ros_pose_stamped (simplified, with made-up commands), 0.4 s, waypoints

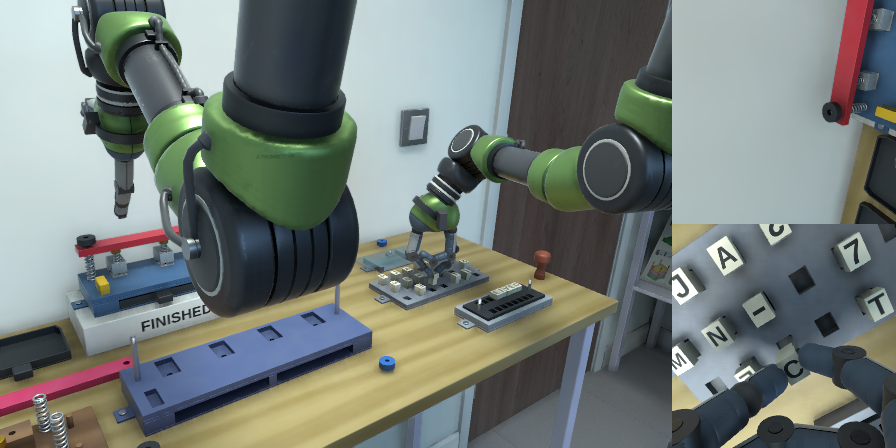R 501 -295 53, 0 -5 -100, -44 -90 4, 0, tips 0 -7 144, 12 17 146, -12 -22 98. L 636 221 302, 83 0 -55, -55 0 -83, 126, tips 0 75 145, 12 -74 147, -12 -74 147. Base. Camera -135 384 471, 77 -55 -34, -58 -82 2
right_pose: {position: {x: 0.5005, y: -0.2949, z: 0.0533}, orientation: {x: 0.974, y: -0.223, z: 0.005, w: 0.022}}
right_gripper: {position: 0.0000}
right_thumb: {thumb_x: 0.0000, thumb_y: -0.0065, thumb_z: 0.1439}
right_index: {index_x: 0.0115, index_y: 0.0165, index_z: 0.1465}
right_middle: {middle_x: -0.0115, middle_y: -0.0216, middle_z: 0.0979}
left_pose: {position: {x: 0.6364, y: 0.2209, z: 0.3025}, orientation: {x: -0.622, y: 0.623, z: -0.334, w: 0.336}}
left_gripper: {position: 0.1261}
left_thumb: {thumb_x: 0.0000, thumb_y: 0.0752, thumb_z: 0.1454}
left_index: {index_x: 0.0115, index_y: -0.0741, index_z: 0.1465}
left_middle: {middle_x: -0.0115, middle_y: -0.0741, middle_z: 0.1465}
base: {forward: 0.0000, left: 0.0000, turn_left: 0.000}

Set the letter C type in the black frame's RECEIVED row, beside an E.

right_pose: {position: {x: 0.4436, y: -0.3205, z: 0.0753}, orientation: {x: 0.958, y: -0.239, z: -0.062, w: 0.148}}
right_thumb: {thumb_x: 0.0000, thumb_y: -0.0015, thumb_z: 0.1416}
right_index: {index_x: 0.0115, index_y: 0.0079, index_z: 0.1435}
right_middle: {middle_x: -0.0115, middle_y: -0.0218, middle_z: 0.0982}
left_pose: {position: {x: 0.6364, y: 0.2211, z: 0.3024}, orientation: {x: -0.622, y: 0.623, z: -0.334, w: 0.336}}
